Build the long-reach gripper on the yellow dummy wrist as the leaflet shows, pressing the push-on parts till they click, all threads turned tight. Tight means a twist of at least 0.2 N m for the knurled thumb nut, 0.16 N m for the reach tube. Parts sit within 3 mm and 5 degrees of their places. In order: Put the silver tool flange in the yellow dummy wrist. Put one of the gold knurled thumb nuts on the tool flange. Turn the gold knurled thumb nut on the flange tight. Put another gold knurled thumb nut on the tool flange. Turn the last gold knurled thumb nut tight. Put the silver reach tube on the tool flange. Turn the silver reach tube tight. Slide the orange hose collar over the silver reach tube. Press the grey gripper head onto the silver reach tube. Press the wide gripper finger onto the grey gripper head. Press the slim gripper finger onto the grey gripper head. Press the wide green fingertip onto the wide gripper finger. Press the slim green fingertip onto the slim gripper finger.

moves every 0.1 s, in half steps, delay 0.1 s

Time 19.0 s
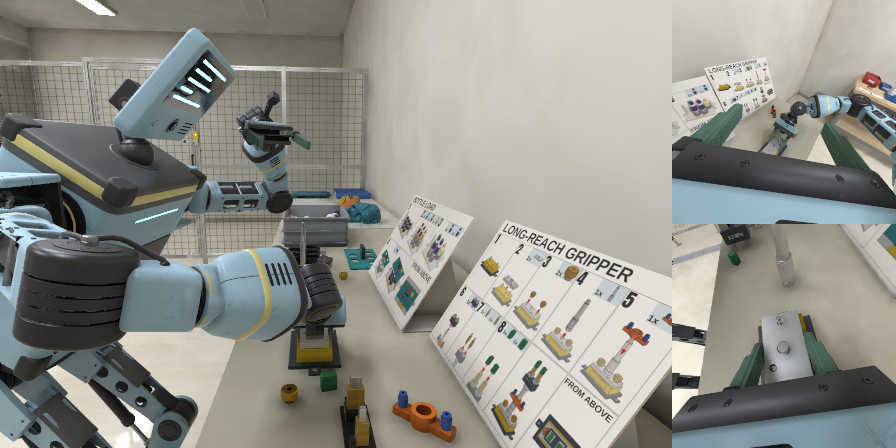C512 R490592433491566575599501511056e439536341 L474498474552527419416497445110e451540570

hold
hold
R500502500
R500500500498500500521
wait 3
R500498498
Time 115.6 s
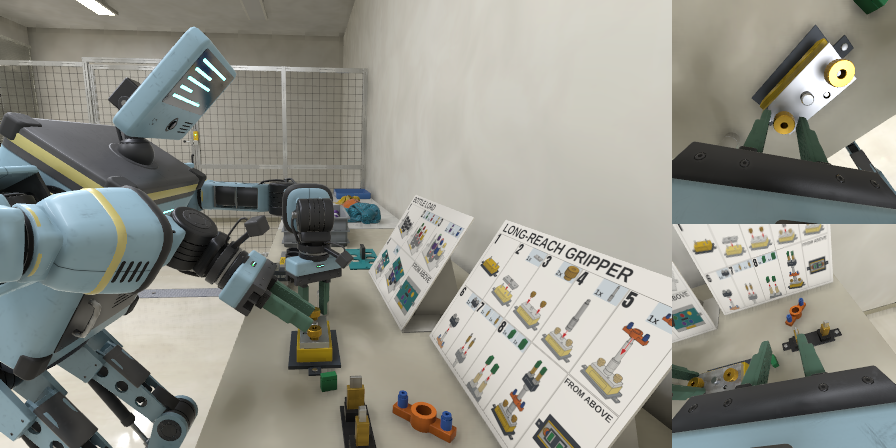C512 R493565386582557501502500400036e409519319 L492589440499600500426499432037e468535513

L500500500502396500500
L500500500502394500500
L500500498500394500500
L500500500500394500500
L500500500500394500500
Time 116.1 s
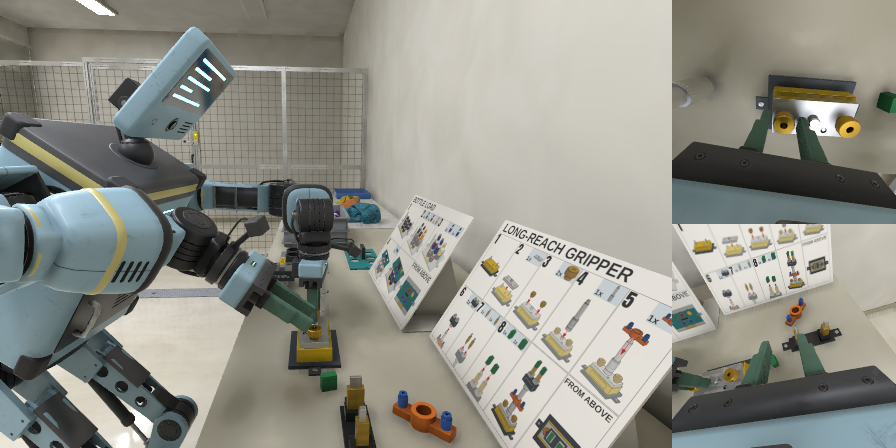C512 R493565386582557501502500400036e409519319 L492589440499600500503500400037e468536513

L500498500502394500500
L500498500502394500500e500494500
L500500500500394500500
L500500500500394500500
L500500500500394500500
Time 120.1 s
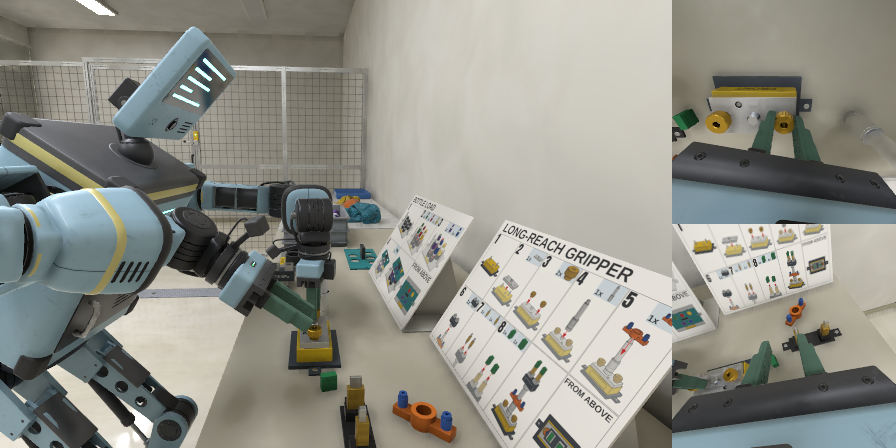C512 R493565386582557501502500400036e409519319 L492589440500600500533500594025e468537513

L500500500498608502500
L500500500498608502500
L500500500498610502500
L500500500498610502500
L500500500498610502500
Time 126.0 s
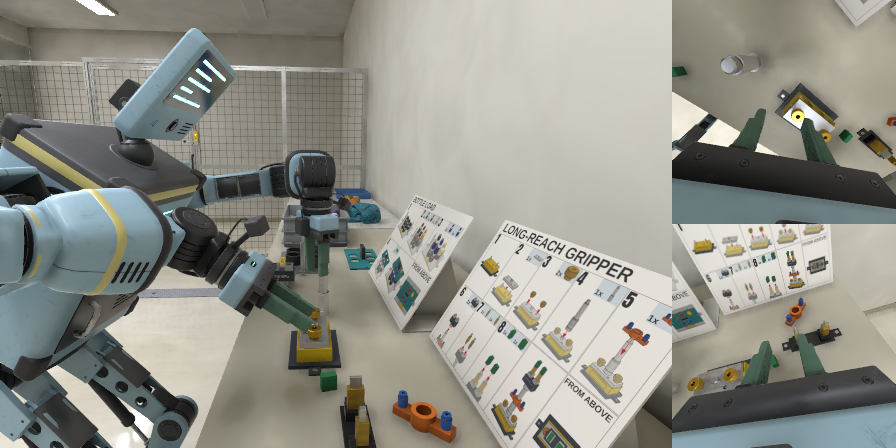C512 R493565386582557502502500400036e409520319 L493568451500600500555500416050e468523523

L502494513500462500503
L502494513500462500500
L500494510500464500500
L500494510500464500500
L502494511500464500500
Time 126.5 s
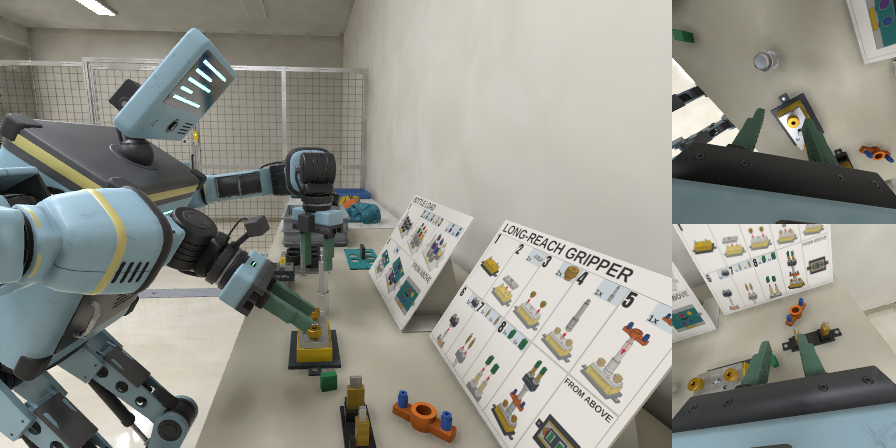C512 R493565386582557502502500400036e409520319 L493566454500600499582500443053e467522526

L502494513500464500500
L500494512502464500503
L500494510502464500500
L500494510500464500500
L500494510500464500500
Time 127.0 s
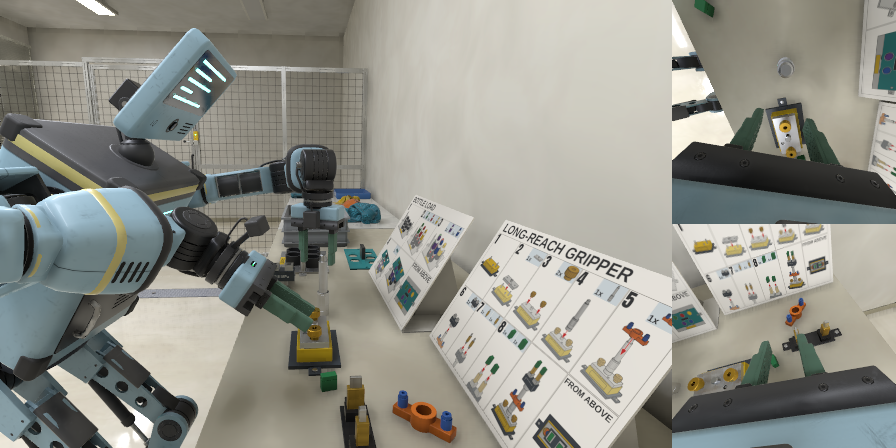C512 R493565386582557501502500400036e409520319 L494564457500600500595500470056e467521528

L500494510500464500500e496488511
L502494513500464500500
L502494513500464500500
L500494510500464500500
L500494510500464500503
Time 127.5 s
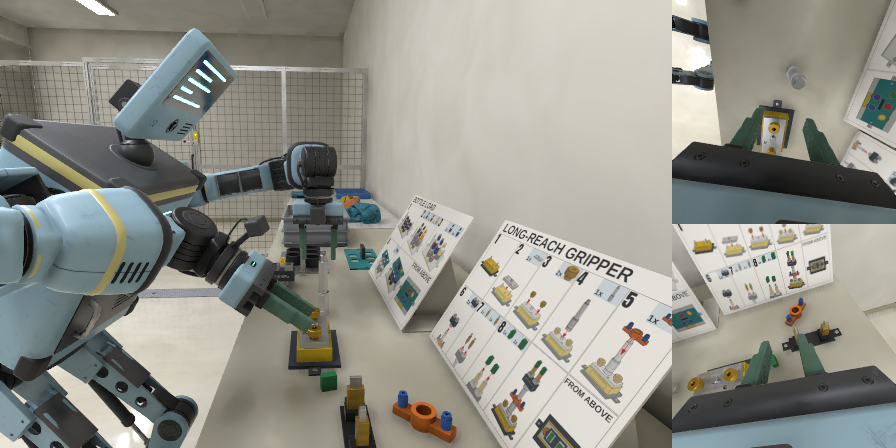C512 R493565386582557501502500400036e409520319 L494563460500600500600500507056e466519531

L502494511500462500500
L502494513500462500500
L500494512500464500500
L500494510500464500500
L500496510500464500500
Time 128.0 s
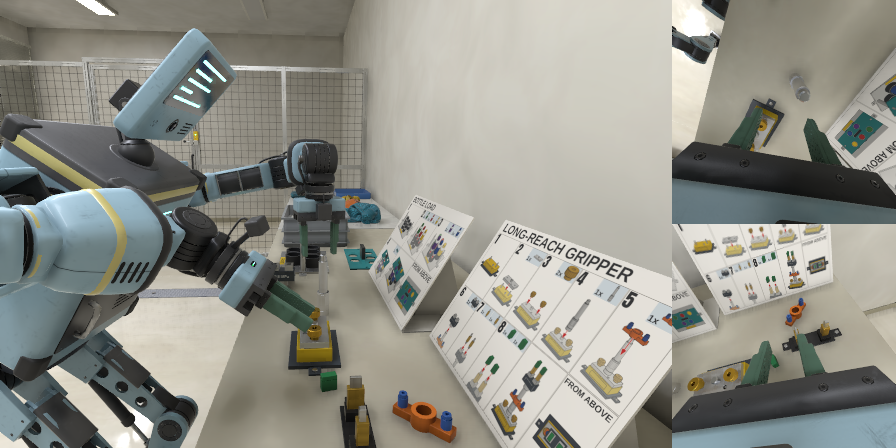C512 R493565386582557502502500400036e409520319 L494561463500600500593500538059e466518534

L502496513500464500500
L502498513502464500500
L500498510502464500500
L500500510500464500500
L500500510500464500500
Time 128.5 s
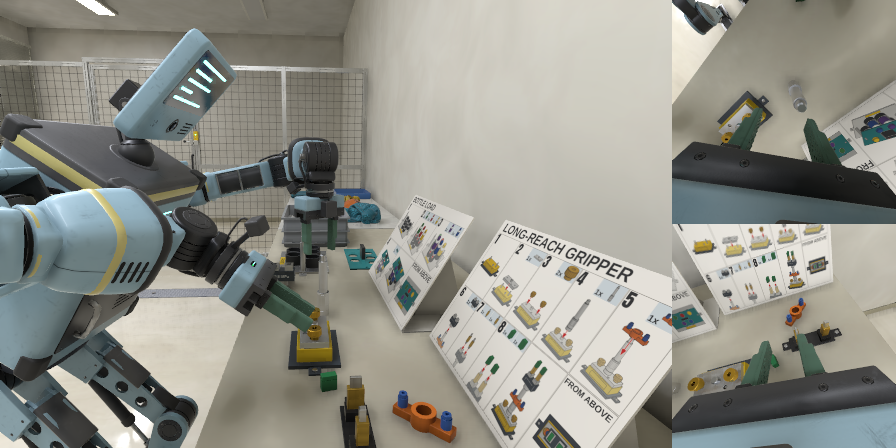C512 R493565386582557501502500400036e409520319 L494560466500600500575500566059e465517536

L500500510500464500500
L500500510500464500500
L502500513500464500500
L502500513500464500500e496492510
L500500510500464500500e497490508
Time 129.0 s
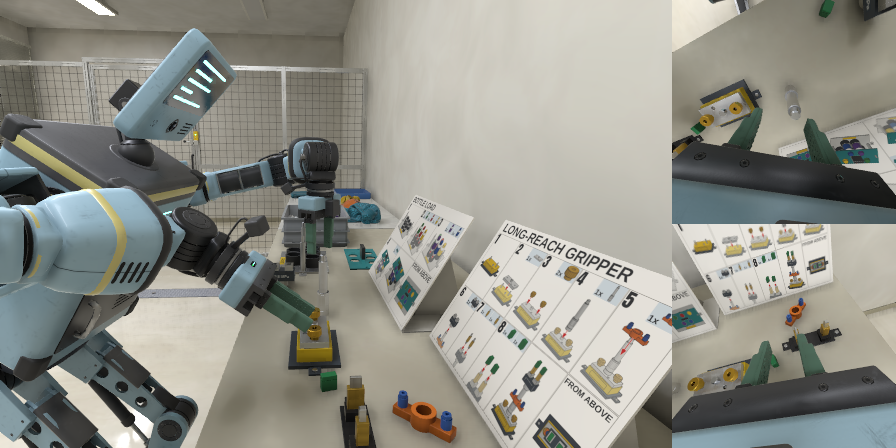C512 R493565386582557501502500400036e409520319 L495560469500600500545500589059e464516539

L500500510500462500500
L500500510500462500500
L500500512500464500500
L500498510500468500500
L501500508500470500500
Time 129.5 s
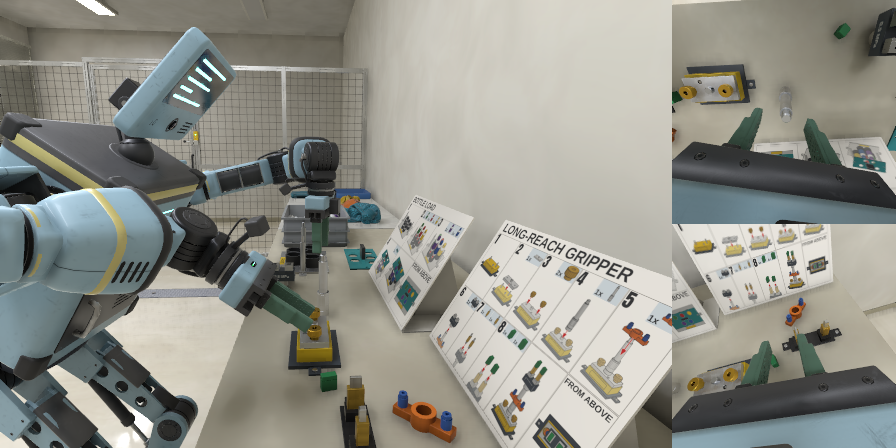C512 R493565386582557501502500400036e409519319 L495560472500600500516500599059e463515542

L501500506500478500500
L501500504500486500500
hold
hold
L502506498
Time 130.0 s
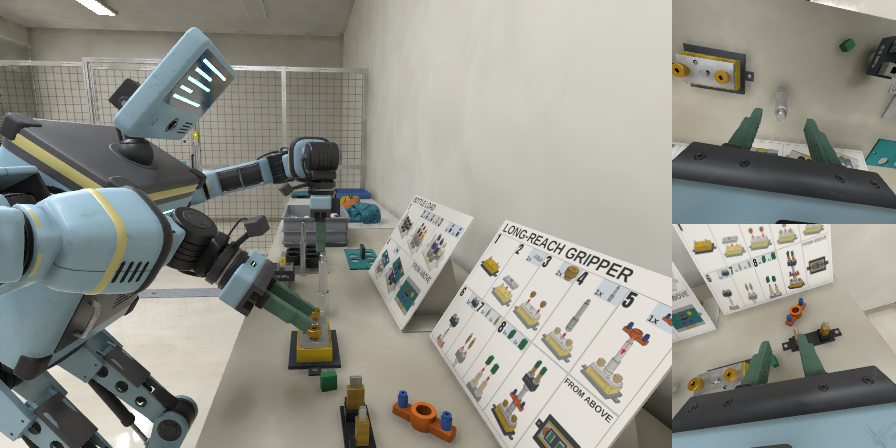C512 R493565386582557501502500400036e409519319 L495560473500600500498500600059e463515543

L504514499500500500496
L505528497
L507540497500500498492
L505550497
L502550498500500500494
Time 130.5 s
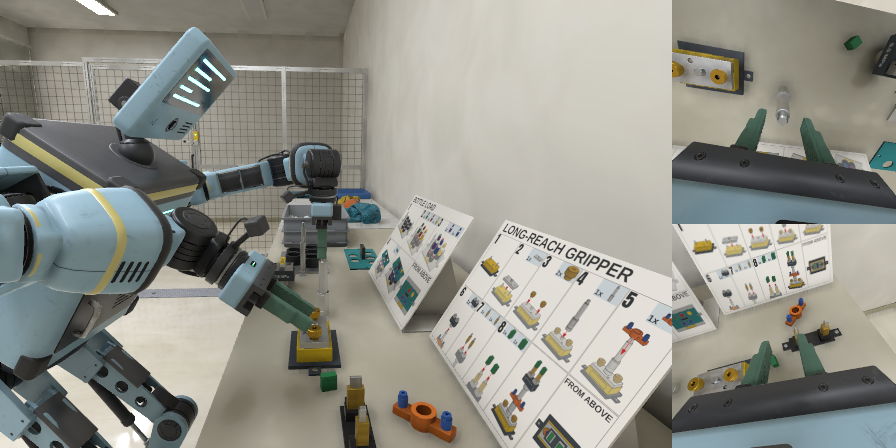C512 R493565386582557501502500400036e409519319 L496566473500600500498500600048e464517542

L500544500
L500536500
L500524500
L500512500
hold
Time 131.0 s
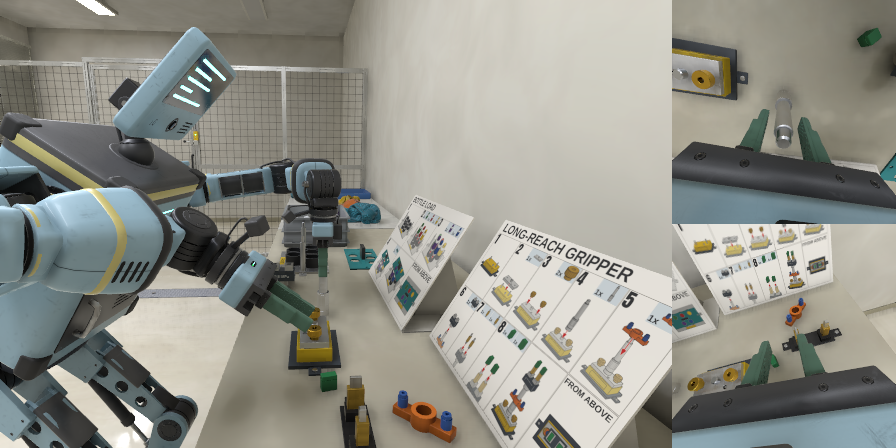C512 R493565386582557501502500400036e409519319 L496576473500600500498500600042e464523543

hold
L500500500500500500460
L500500500500500500460
L500500500500500500460
hold
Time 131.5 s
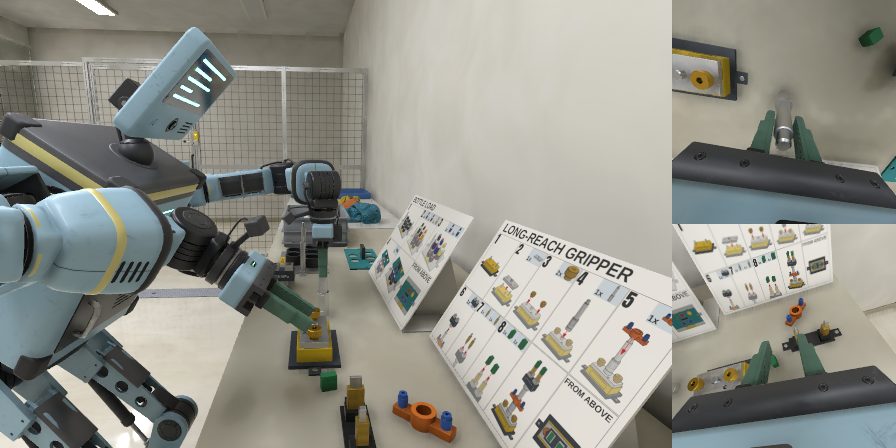C512 R493565386582557501502500400036e409519319 L496577473500600500498500600022e464523543

hold
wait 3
L500494500
L500484498
L500466490500498500500
L498452475500496500500e500468478
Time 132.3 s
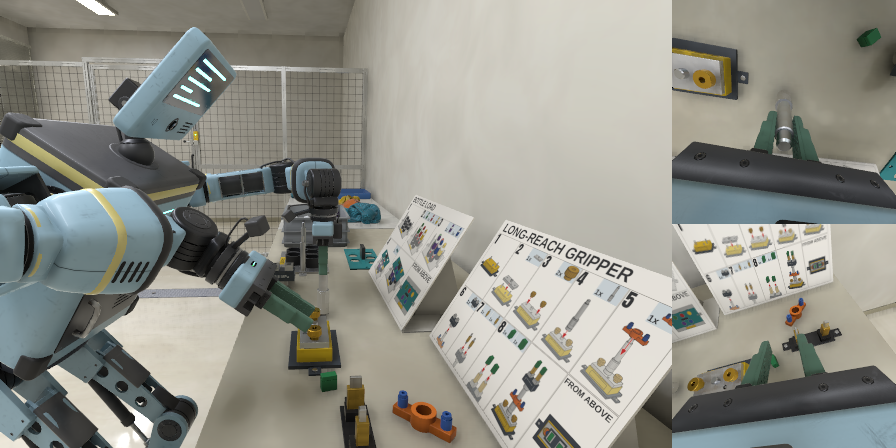C512 R493565386582557501502500400036e409519319 L496575473500600500498500600021e464522543

L500440455500494500500
L499436435500492500500
L498436418500490500500
L495444410500488500500
L494458404500488498500
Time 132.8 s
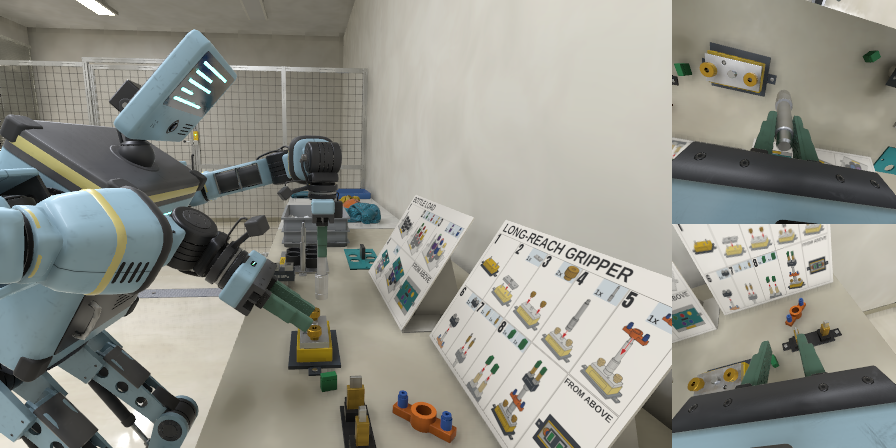C512 R493565386582557501502500400036e409520319 L496559457500600500491500600021e465514529

L492476403500488498500
L489498409500486500500
L490514419500486500500
L492522440500490500500
L494516462500494500500
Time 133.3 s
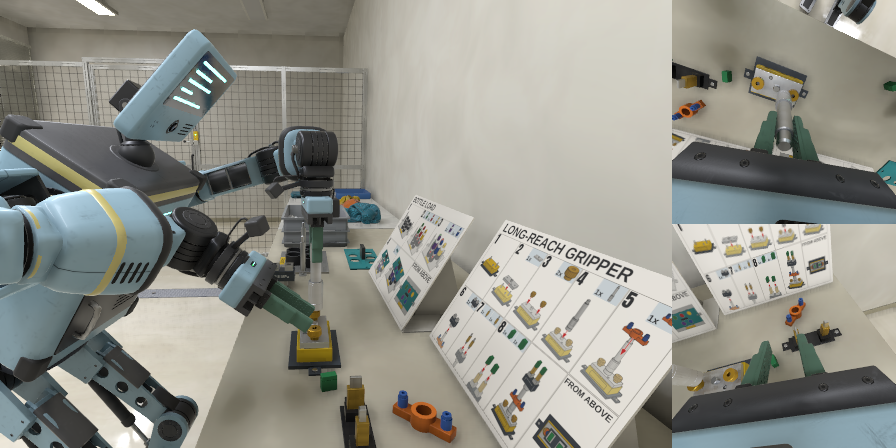C512 R493565386582557501502500400036e409520319 L494557432500600501478499598021e463512501

L497508483
hold
hold
hold
L500502500498500500500
L500506500498500498500
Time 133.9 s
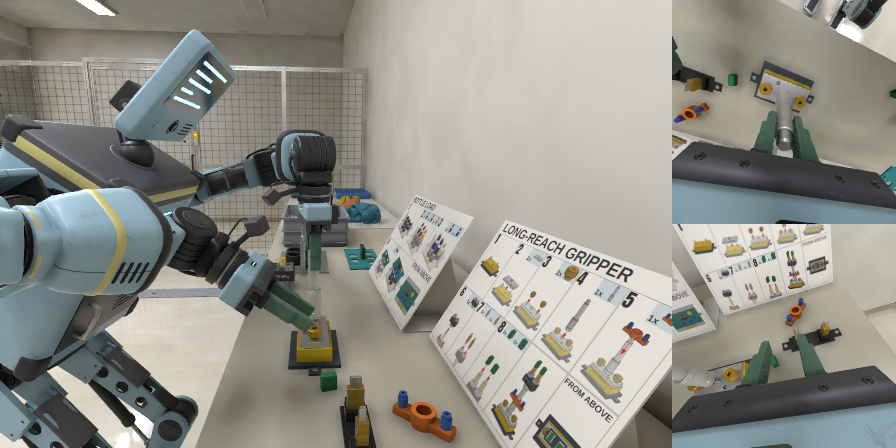C512 R493565386582557501502500400036e409520319 L493558430500600500477500597021e463513500

L500510502498500498500
L500512502
L502510502
L500506500
L500508500
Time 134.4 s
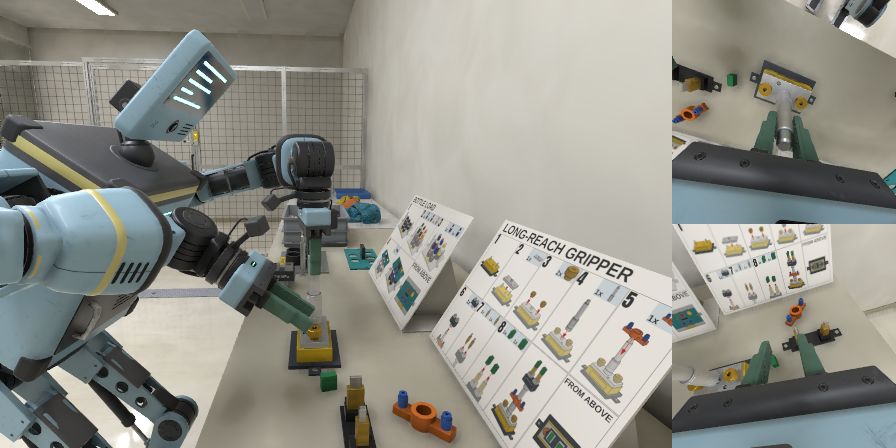C512 R493565386582557501502500400036e409520319 L493561430501600499477501597021e464514501

L500510500
L500512500
L500512500
hold
hold
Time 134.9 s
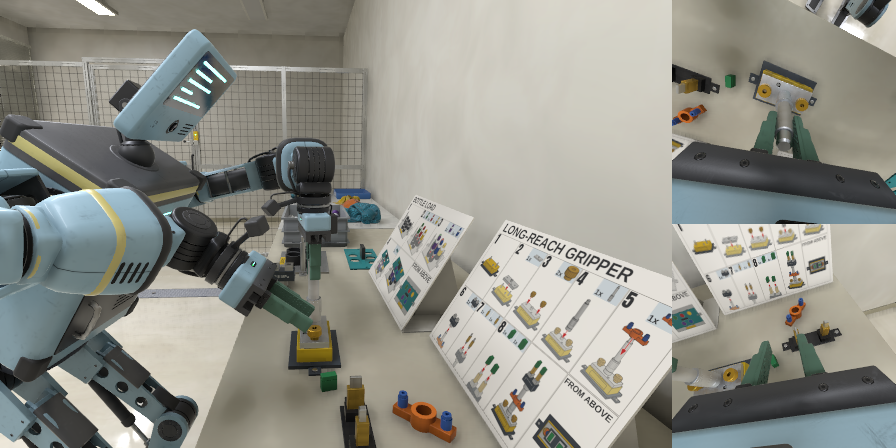C512 R493565386582557501502500400036e409520319 L493563430501600499477501597021e464515501

L500504500498522498500
L500504500500546498500
L500504500500574498500
L500504500500596498500
L500504500500608498500
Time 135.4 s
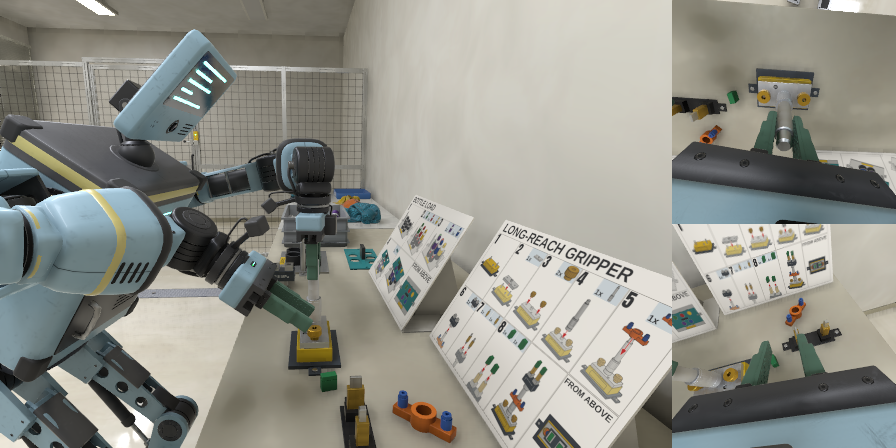C512 R493565386582557501502500400036e409520319 L493563430501600499517501599021e464516501

L500504500500610498500
L500504500500608498500
L500504500500608498500
L500504502500610498500
L500502502500610498500
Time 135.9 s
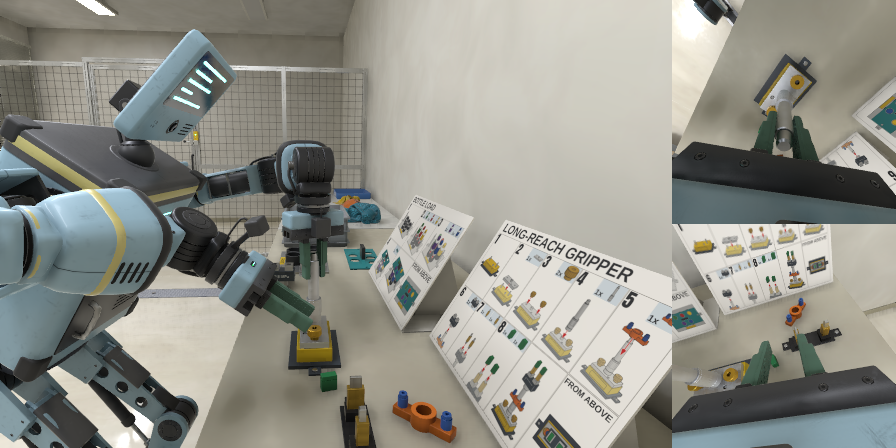C512 R493565386582557501502500400036e409520319 L493563430501600499595500530021e465518501

L500502500500608498500
L502502500500608498500e500500500
L502502500500610498500
L502502500500610498500
L502502502500608498500
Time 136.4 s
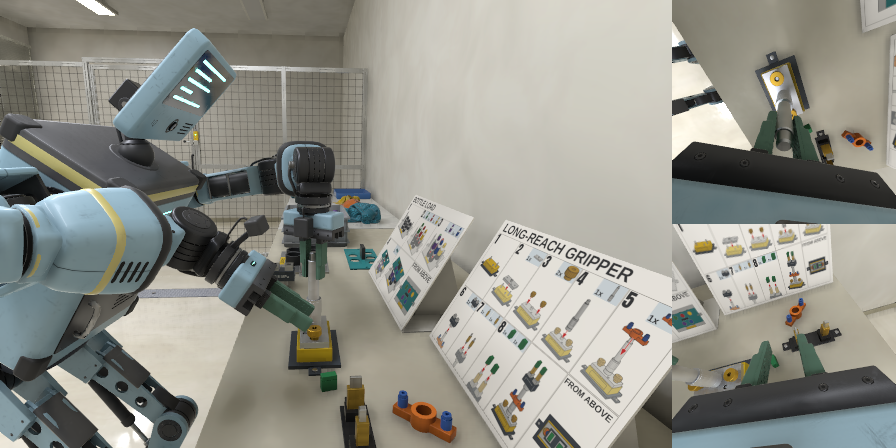C512 R493565386582557501502500400036e409520319 L493563430500600499583499444021e465519501

L502502500500606498500
L502502500500606498500
L502502500498608498500
L502500500498608498500
L502500500498608498500
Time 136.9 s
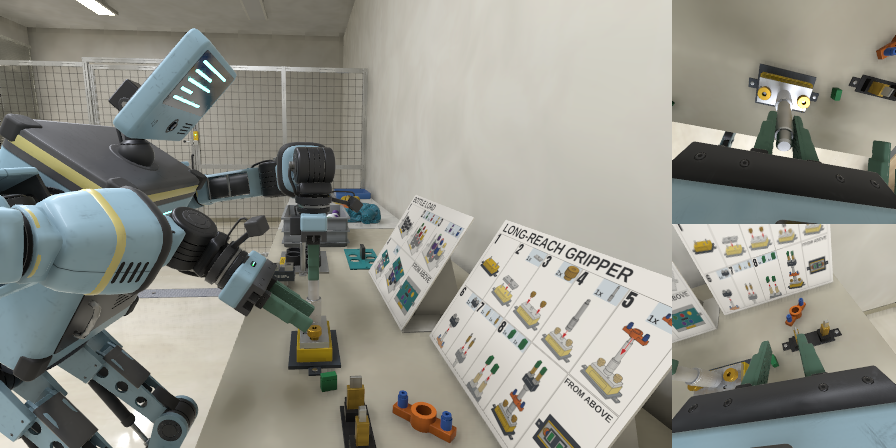C512 R493565386582557501502500400036e409520319 L493563430500600499498499400021e465520501

L502500500498608498500
L502500500498604498500
L502500500498584498500
L502500500498562498500
L502500500498534498500
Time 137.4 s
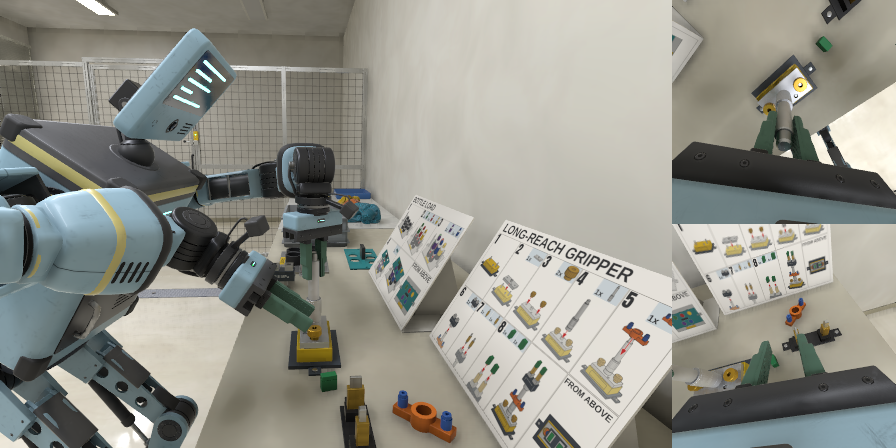C512 R493565386582557501502500400036e409520319 L493563430500600500419500441021e465522501

hold
hold
L502500500500500498510
hold
hold
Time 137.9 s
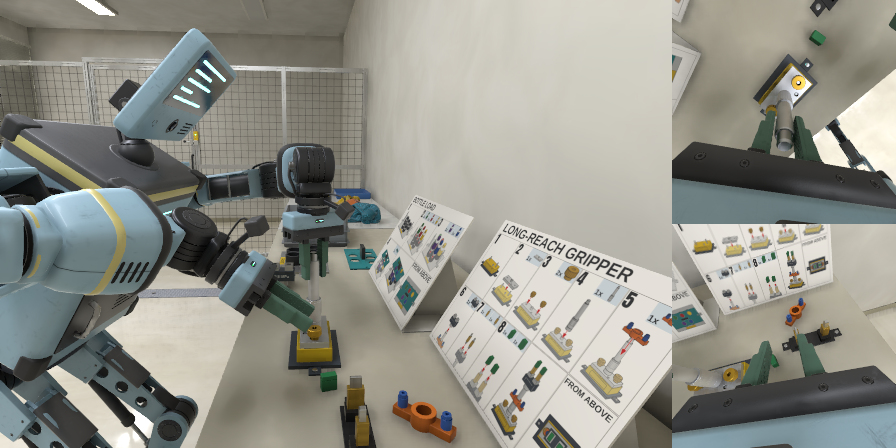C512 R493565386582557501502500400036e409520319 L493563430501600500416501446031e465522500

L498500500498500500500
L498500500498496500500
L500500500500478500500
L500502498500456500500
L500500498500428502500
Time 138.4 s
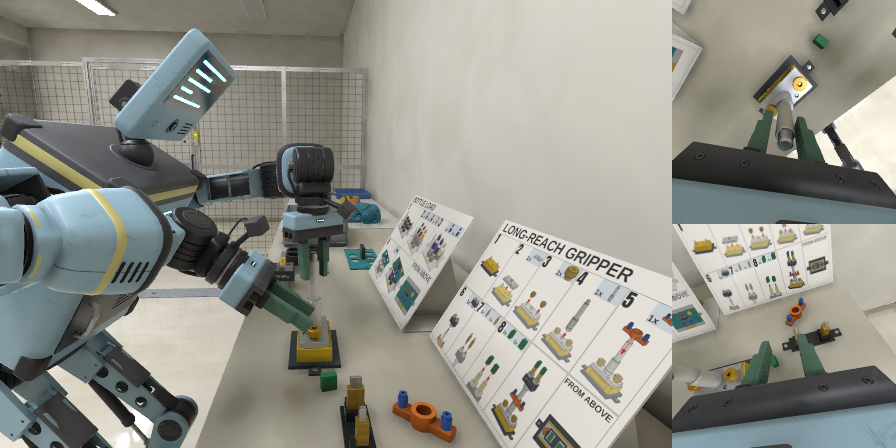C512 R493565386582557501502500400036e409520319 L493563430501600499426500433031e465522501

L500500500500406502500
L500500502500396500500
L500500500500394500500
L500500500500394500500e498492502
L500500500500394500500
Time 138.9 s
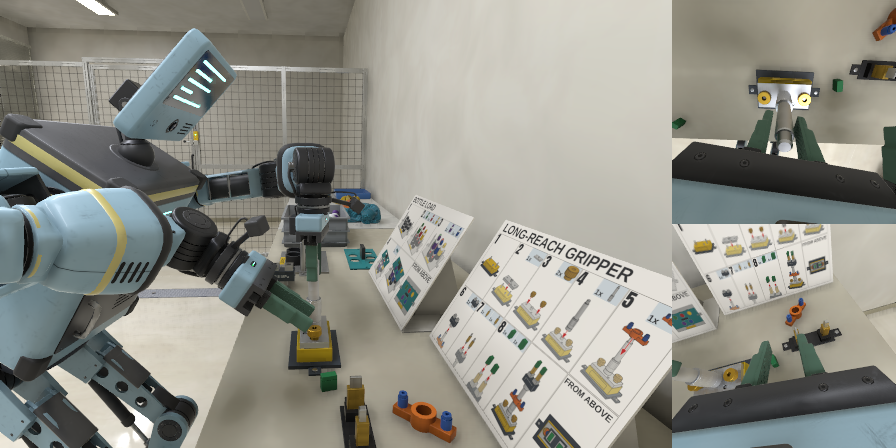C512 R493565386582557501502500400036e409520319 L493564430501600499500499400031e465521501

L500500500498394500500
L500500500498394502500
L500500500498394502500
L500500500500394500500
L500500500500394500500
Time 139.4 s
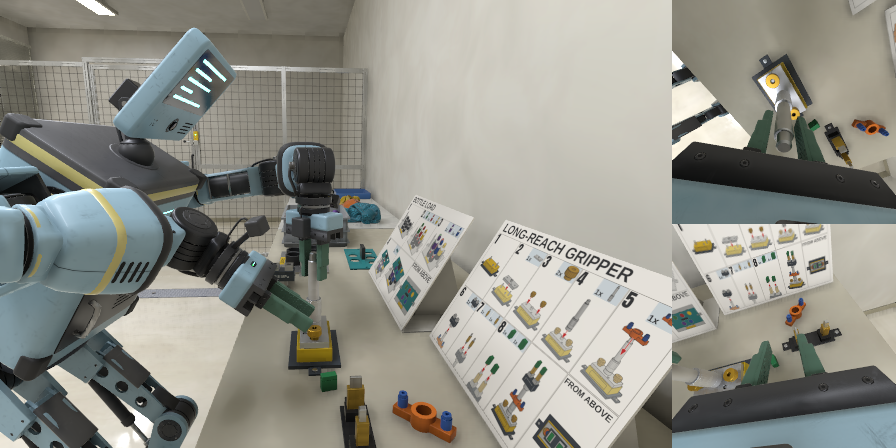C512 R493565386582557501502500400036e409520319 L493564430501600499588499453031e465519501

L500500500500394500500
L500500500500394502500
L498500500500394502500e498490500
L500500500500394500500
L500500500500394500500
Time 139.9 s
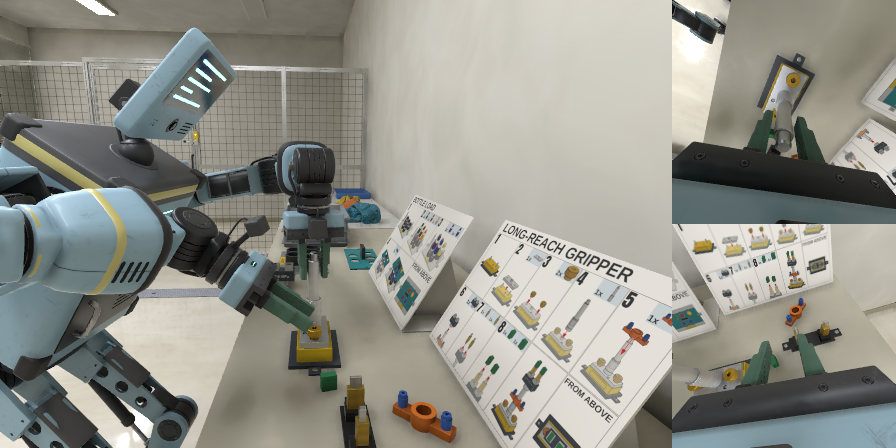C512 R493565386582557501502500400036e409520319 L493564430501600499592500538031e465518501

L500500500498394500500
L500500500500394500500
L500500500500394500500
L500500498500394500500
L500500500500394500500
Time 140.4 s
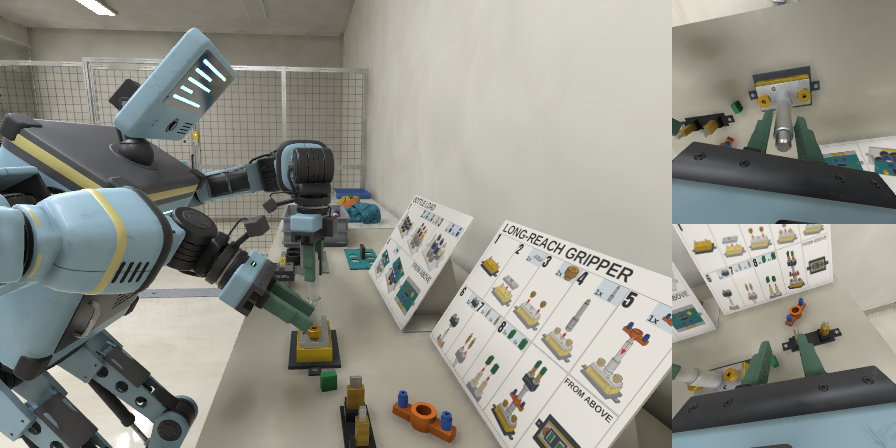C512 R493565386582557501502500400036e409519319 L493564430501600499520501598031e464516501

L500500500500394502500
L500500500498394502500
L500500500500394500500
L500500500500394500500e496486501
L500500500500396500500
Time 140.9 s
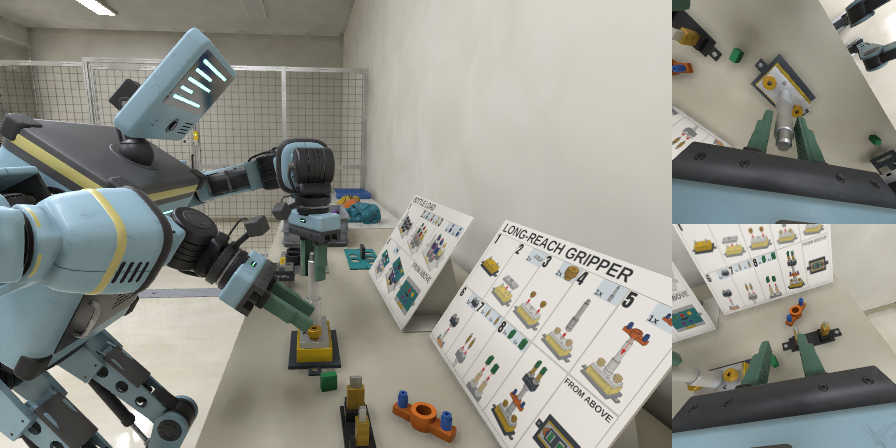C512 R493565386582557501502500400036e409520319 L493564430501600499429501571031e464515501

L500500502500416500500
L500500500500440502500
L500500500500466500500
L500500500500488500500
hold
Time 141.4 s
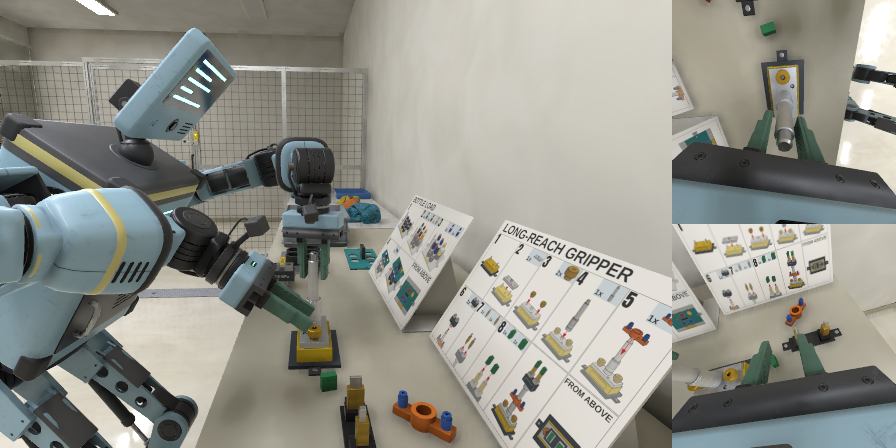C512 R493565386582557501502500400036e409520319 L493564430501600499402501520031e463512501

L500500500500502500469
hold
L500500500500500500500
hold
L500500500500504500500
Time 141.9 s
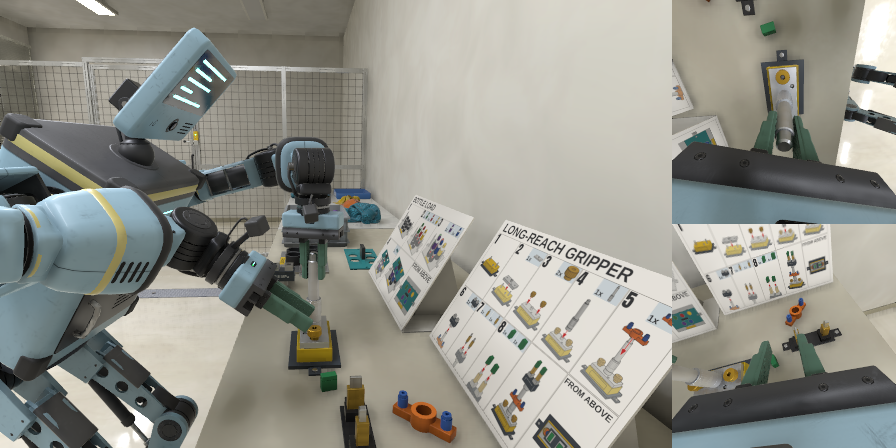C512 R493565386582557501502500400036e409520319 L493564430501600499402501521021e463512501

L500500500500522500500
L500500500500544500500
L500500500500572500500
L500500500500596500500
L500500500500606500500
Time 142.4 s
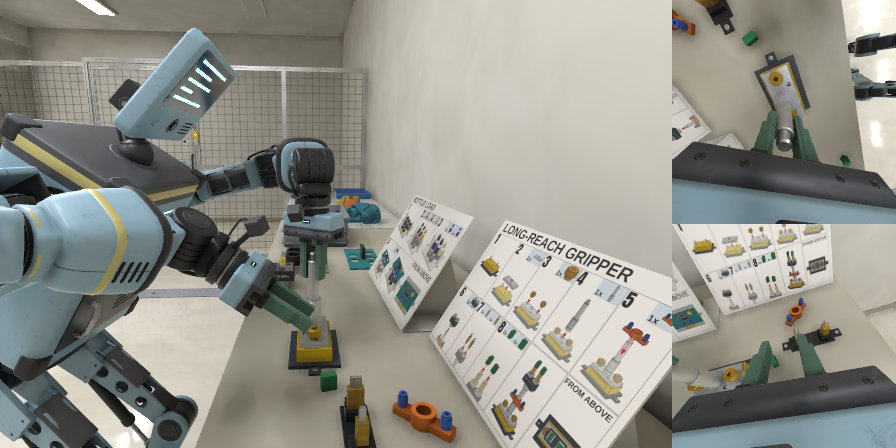C512 R493565386582557501502500400036e409520319 L493564430501600499419501558021e464513501

L500500500500606498500
L500498500500606498500
L500498500500606498500
L500498500500606498500
L500498500500606498500
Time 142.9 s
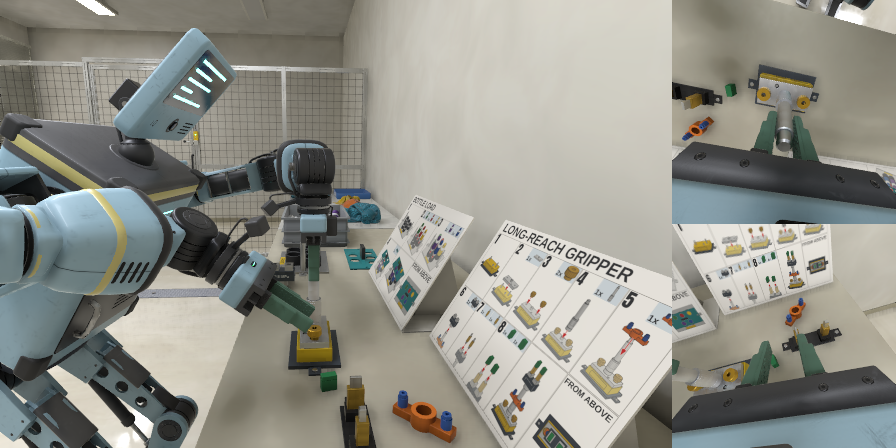C512 R493565386582557501502500400036e409520319 L493564430501600499513501599021e464516501

L500498500500608498500
L500498502500608498500
L500498502500606498500
L500498502500606498500
L500498502500606498500
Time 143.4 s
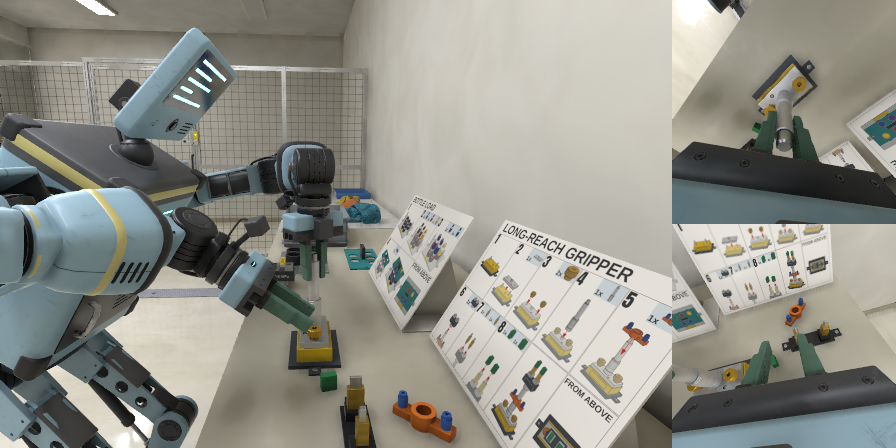C512 R493565386582557501502500400036e409520319 L493564430500600499585500553021e465518501

L500498502500606498500
L500498502500606498500
L502498502500606498500
L502498502500608498500
L502498502500608498500
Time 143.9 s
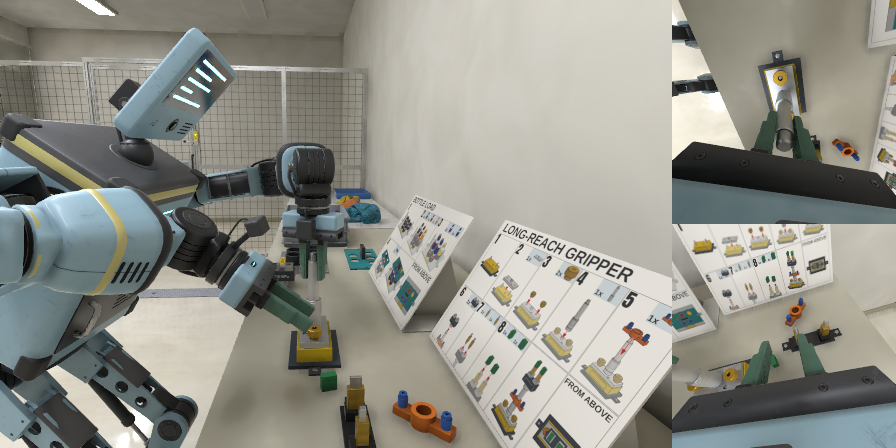C512 R493565386582557502502500400036e409520319 L493564430500600499591499458021e465520501

L502498502500606498500
L502498502500606498500
L502498502500606498500
L502498500500606498500
L502498500500606498500
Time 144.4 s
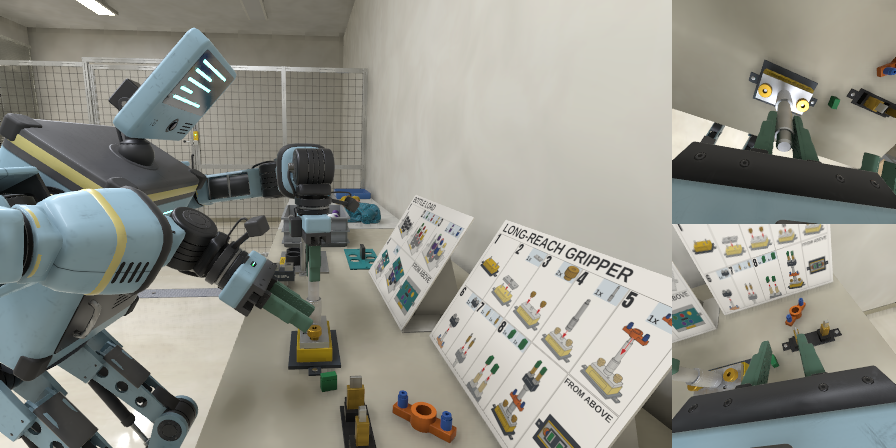C512 R493565386582557502502500400036e409520319 L493564430500600500515500401021e465521501

L502498500498606498500
L502498500498606498500
L502498500500604498500
L502498500500586498500
L502498500498562498500
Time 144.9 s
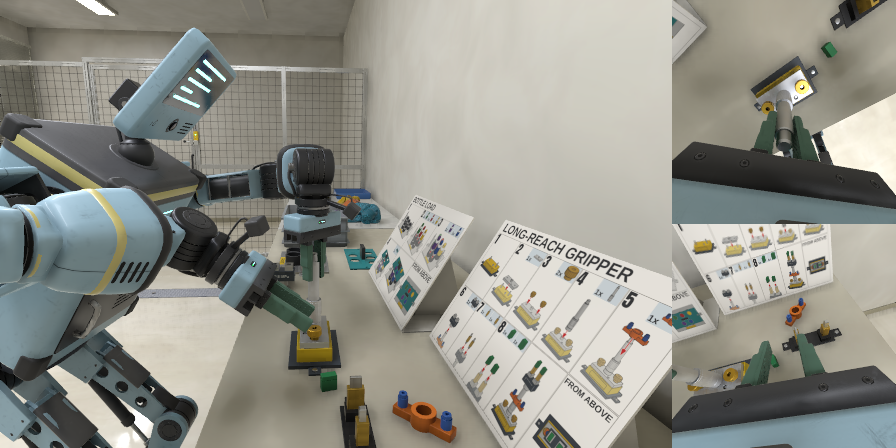C512 R493565386582557501502500400036e409520319 L493564430500600500424500435021e465522501

L502498500498532498500
hold
L502498498500502498500
hold
hold
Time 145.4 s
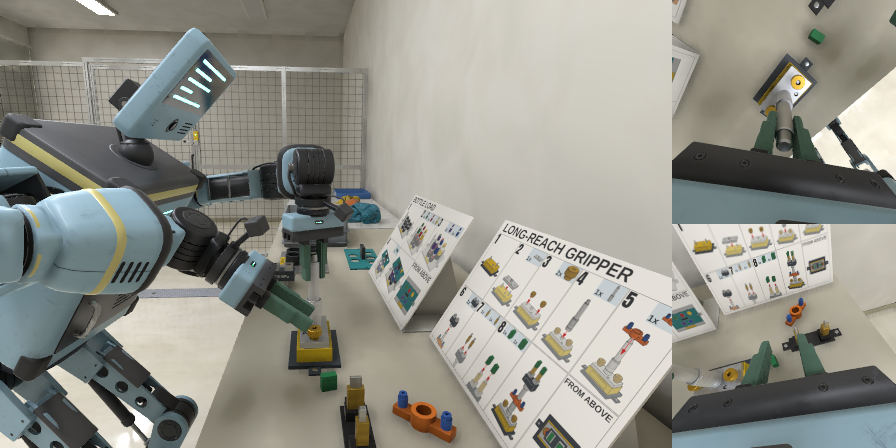C512 R493565386582557501502500400036e409520319 L493564430500600500415500447021e465522501

L502498500498500498510
hold
hold
hold
L498500500500496500500
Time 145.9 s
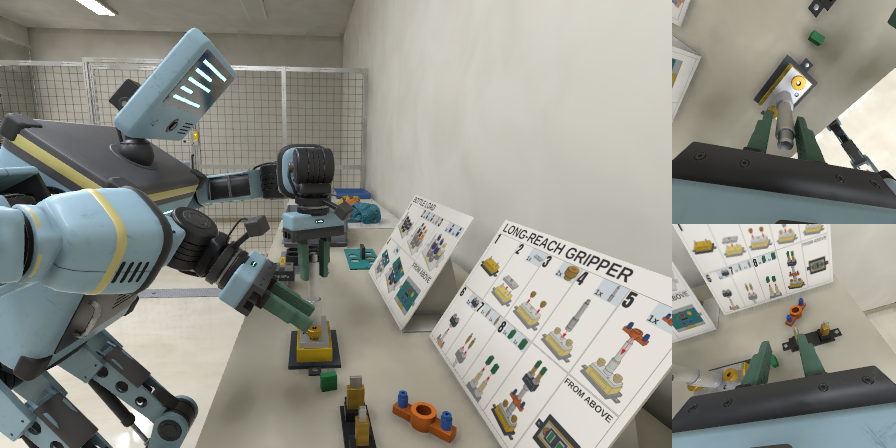C512 R493565386582557501502500400036e409520319 L493564430501600499415501448031e465522501

L500500500500478500500
L500500500500454500500e500490498
L500502500500426502500
L498500500500406502500
L500500498500396500500
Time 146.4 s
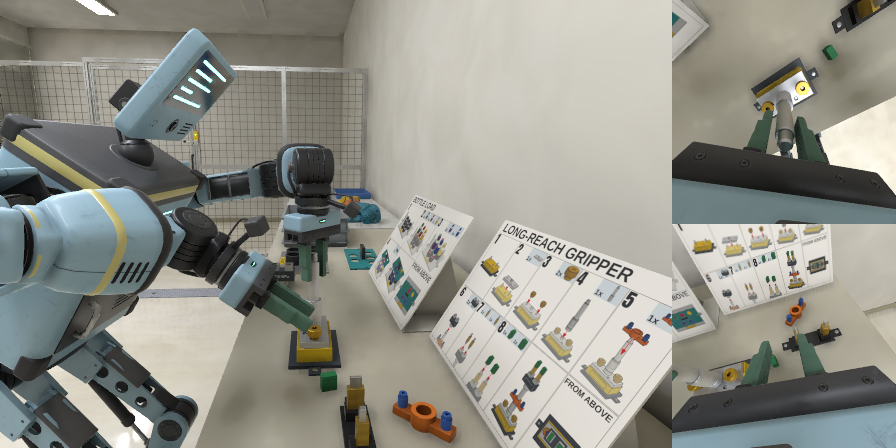C512 R493565386582557501502500400036e409520319 L493564430501600499443500418031e465521501

L500500498500394500500
L500500500498394502500
L500500502498394502500
L500500502500394500500
L500500500500394500500
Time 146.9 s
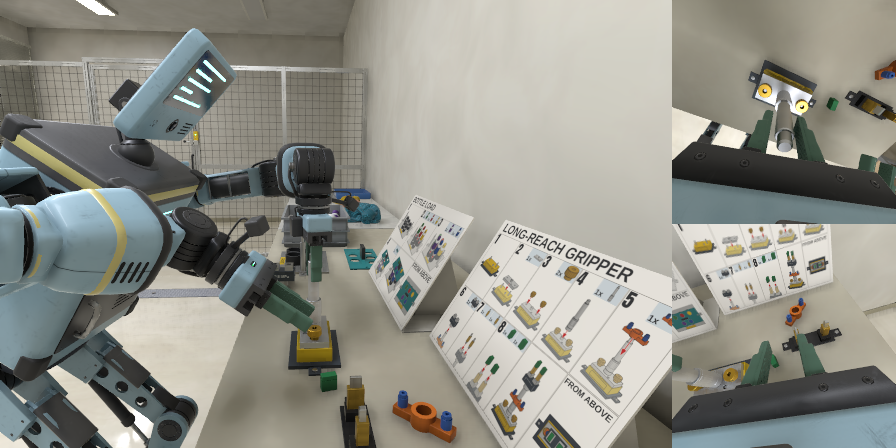C512 R493565386582557501502500400036e409520319 L493564430501600499546499411031e465520501

L500500498500394500500
L500500500500394502500
L500500500500394502500
L500500500500394500500
L500500500500394500500
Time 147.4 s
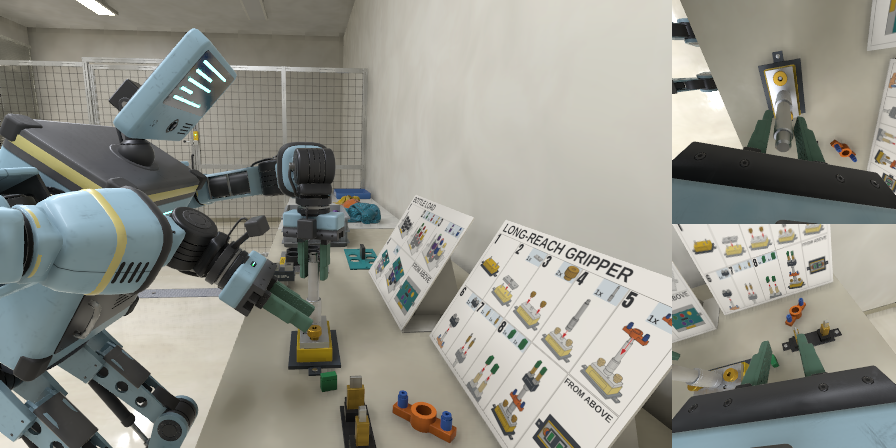C512 R493565386582557501502500400036e409520319 L493564430501600499599499489031e465519501

L498500500498394500500
L500500500498394500500
L500500500500394500500
L500500500500394502500
L500500500500394502500e498488498
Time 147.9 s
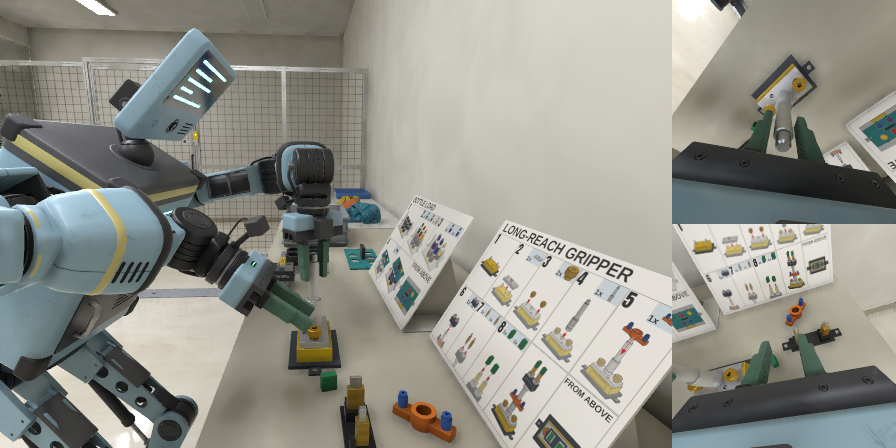C512 R493565386582557501502500400036e409520319 L493564430501600499565500576031e465518501

L500500500500394500500
L500500500500394500500
L500502500500394500500
L502500500500394500500
L500500500500394500500
